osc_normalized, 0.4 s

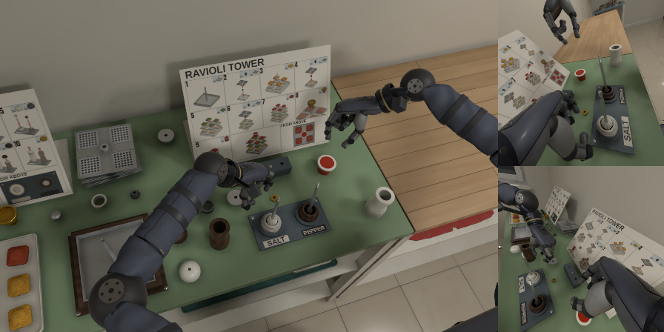R 601 -201 207, -29 35 -89, 77 64 0, 16, tips 15 25 124, 15 69 126, 6 43 74, -10 40 66, -21 39 59. L 556 16 102, -28 -12 -95, -48 88 3, 24, tips 17 -20 106, 17 -74 108, 6 -44 74, -9 -40 66, -21 -39 60. Base. Camera 158 266 1015, 46 -24 -85, -35 -93 7

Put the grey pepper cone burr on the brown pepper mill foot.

[0.000, 0.000, 0.000, 0.000, 0.000, 0.000, 0.69, 0.000, 0.000, 0.000, 0.000, 0.000, 0.000, 0.000, 0.000, 0.000, 0.000, 0.000, 0.000, 0.000, 0.000, 0.000, 0.043, 0.089, 0.004, -0.004, 0.006, 0.132, 0.50, 0.000, 0.000, 0.000, 0.000, 0.000, 0.000, 0.000, 0.000, 0.000, 0.000, 0.000, 0.000, 0.000, 0.000, 0.000, 0.000, 0.000, 0.000]
